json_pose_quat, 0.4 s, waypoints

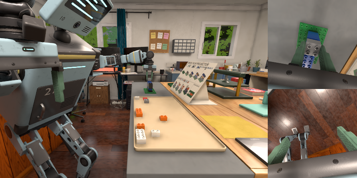R 404 -299 1002, -1 0 -100, 0 -100 0, 110. L 340 692 910, -1 0 -100, 91 42 0, 30. Base. Camera 689 -438 1097, -39 89 -24, 91 41 1
{"right": {"position": [0.404, -0.299, 1.002], "rotation": [0.002, -1.000, 0.000, 0.003], "gripper": 0.110}, "left": {"position": [0.340, 0.692, 0.910], "rotation": [0.004, -0.539, -0.842, 0.000], "gripper": 0.030}, "base": [0.000, 0.000, 0.000]}

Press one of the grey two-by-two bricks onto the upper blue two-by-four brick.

{"left": {"position": [0.340, 0.692, 0.903], "gripper": 0.000}}
